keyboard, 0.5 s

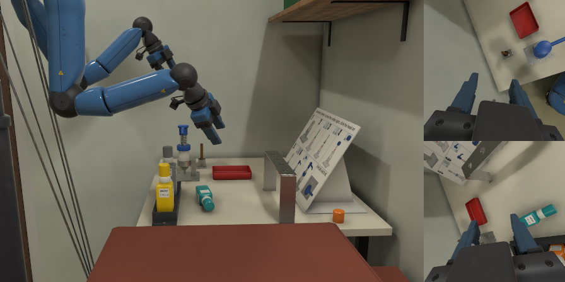R 17 230 1149, 42 78 47, -18 57 -80, 56. L -158 88 1557, 46 87 18, -48 42 -77, 56. Base. Camera 466, 0 22 98, 100 1 0

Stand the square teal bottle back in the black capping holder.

R> a12 f101 s19 i21 e20 j36
